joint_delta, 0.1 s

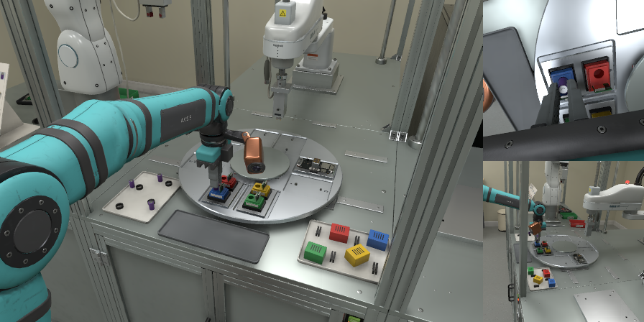R joints 20 11 94 0 75 92, 728 -236 87, 0 0 -100, 93 -37 0, 12. Base. Camera -47 -308 647, 84 0 -54, 0 -100 0

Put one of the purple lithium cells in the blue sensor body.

R500502508500491500488
